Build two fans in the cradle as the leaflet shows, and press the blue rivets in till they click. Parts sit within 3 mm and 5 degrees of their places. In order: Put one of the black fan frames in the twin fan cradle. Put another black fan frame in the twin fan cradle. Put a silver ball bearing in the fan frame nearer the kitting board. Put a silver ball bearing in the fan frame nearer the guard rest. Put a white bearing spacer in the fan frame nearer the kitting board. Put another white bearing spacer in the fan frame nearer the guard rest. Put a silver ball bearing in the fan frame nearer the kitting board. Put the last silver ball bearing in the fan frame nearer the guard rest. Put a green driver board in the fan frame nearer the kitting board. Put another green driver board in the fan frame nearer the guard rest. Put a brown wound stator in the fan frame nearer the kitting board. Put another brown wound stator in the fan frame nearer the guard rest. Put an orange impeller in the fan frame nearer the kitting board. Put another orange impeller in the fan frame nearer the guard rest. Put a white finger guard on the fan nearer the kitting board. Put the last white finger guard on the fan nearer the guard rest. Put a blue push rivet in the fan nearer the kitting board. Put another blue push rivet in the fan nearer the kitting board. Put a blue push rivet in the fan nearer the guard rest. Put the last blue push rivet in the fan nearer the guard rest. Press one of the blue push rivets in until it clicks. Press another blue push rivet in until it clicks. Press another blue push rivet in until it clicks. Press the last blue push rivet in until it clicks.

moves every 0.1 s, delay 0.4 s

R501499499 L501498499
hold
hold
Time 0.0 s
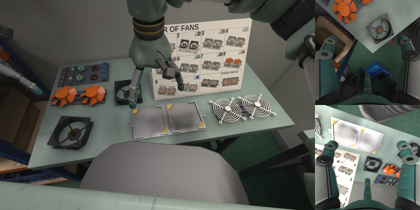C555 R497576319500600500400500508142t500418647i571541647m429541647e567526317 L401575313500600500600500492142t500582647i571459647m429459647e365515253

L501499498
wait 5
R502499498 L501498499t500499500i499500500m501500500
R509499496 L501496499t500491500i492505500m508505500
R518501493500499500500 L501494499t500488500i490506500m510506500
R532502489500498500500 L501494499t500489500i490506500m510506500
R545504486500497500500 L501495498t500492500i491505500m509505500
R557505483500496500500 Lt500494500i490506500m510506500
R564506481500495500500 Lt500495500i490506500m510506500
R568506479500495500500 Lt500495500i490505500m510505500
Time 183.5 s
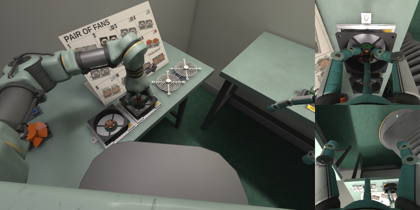C555 R595587291500600500401500484142t500418647i571541647m429541647e646542244 L482624343500600500597500475036t500523646i523487647m476486647e415571321

L499504499
hold
hold
hold
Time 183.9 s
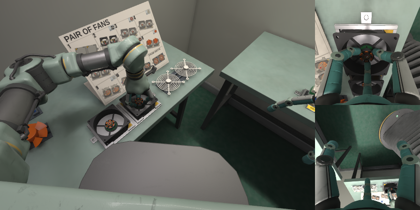C555 R595587291500600500401500484142t500418647i571541647m429541647e646542244 L482627343500600500597500475036t500523646i523486647m476486647e415572321

hold
Lt500498499i497502499m503501499
Lt500501500i499500500m501500500
Lt500502500i501499500m499499500
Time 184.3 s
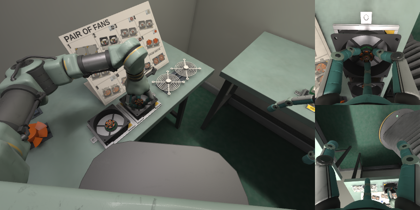C555 R595587291500600500401500484142t500418647i571541647m429541647e646542244 L482628343500600500597500475037t500524647i523486647m475486647e415573321

Lt500503500i503498500m498499500
Lt500504500i504498500m497498500
Lt500506500i504498500m496498500
Li502499500m498499500
Lm501500500
Li500501500
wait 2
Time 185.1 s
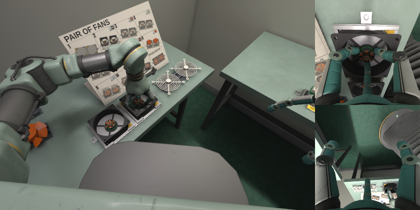C555 R595587291500600500401500484142t500418647i571541647m429541647e646542244 L482628343500600500597500475046t500529647i527484647m472484647e415573320

L499491499
L499482499
L499468499
L499458500
L499455499
L499458499
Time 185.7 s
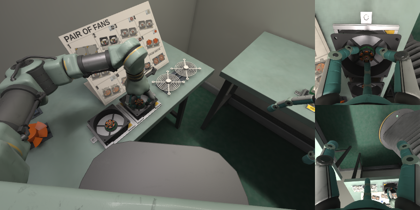C555 R595587291500600500401500484142t500418647i571541647m429541647e646542244 L482627343500600500597500475046t500531647i527484647m473484647e415572321

L499470499
Le502492502
hold
hold
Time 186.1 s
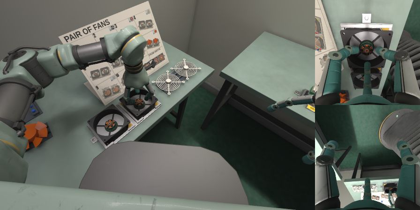C555 R595587291500600500401500484142t500418647i571541647m429541647e646542244 L482614343500600500597500476046t500531647i527484647m473484647e415564322

hold
hold
B500499500
B502493500
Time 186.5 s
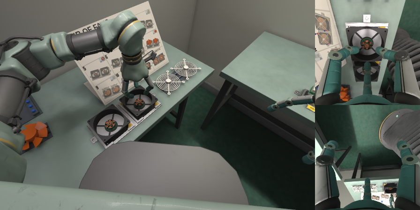C555 R595587291500600500401500484142t500418647i571541647m429541647e646542244 L482610343500600500597500475046t500531647i527484647m473484647e415561323

B507483500
L501499499 B512469500
B516457499
B519447499
L504498499500500501500 B521440499
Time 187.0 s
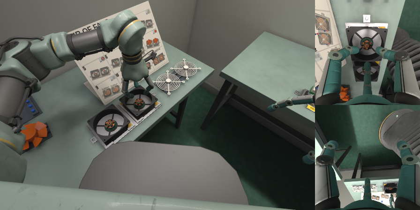C555 R596586291500600500401500484142t500418647i571541647m429541647e648542244 L483610343500600500597500475046t500531647i527484647m473484647e418561324

B523437499
B523437499
B522441499
B519448500
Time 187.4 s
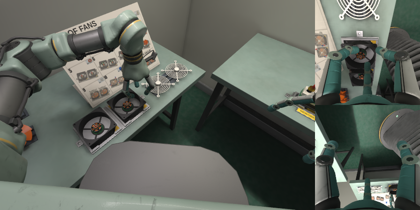C555 R596587291500600500401500484142t500418647i571541647m429541647e650542244 L483610343500600500597500475046t500531647i527484647m473484647e420561324

B515457499
B511469499
B507481499
hold
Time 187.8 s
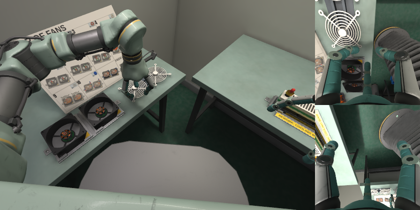C555 R595587291500600500401500484142t500418647i571541647m429541647e647542244 L482610343499600500597501476046t500531647i527484647m473484647e417561323

hold
hold
hold
hold
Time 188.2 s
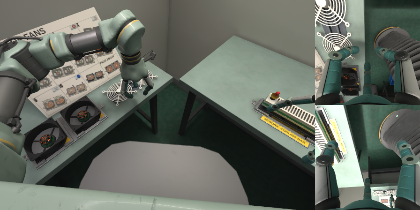C555 R594587290500600500401500484142t500418647i571541647m429541647e644541244 L481610342499600500597501476046t500531647i527484647m473484647e413561322

hold
hold
hold
hold
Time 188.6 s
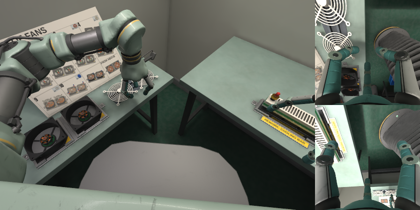C555 R596586291500600500401500484142t500418647i571541647m429541647e646542244 L482610343500600500597500476046t500531647i527484647m473484647e416561323

hold
hold
L500499499
hold
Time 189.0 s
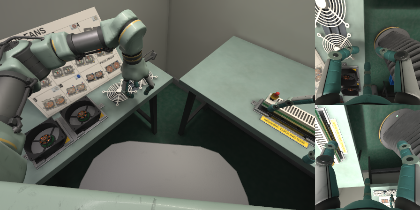C555 R595587291500600500401500484142t500418647i571541647m429541647e645542244 L482610343499600500597501476046t500531647i527484647m473484647e415561323

hold
L490499496t500507500i506496500m494497500
L481499493500499500500t500509500i507496500m492496500
L465500487500498500500
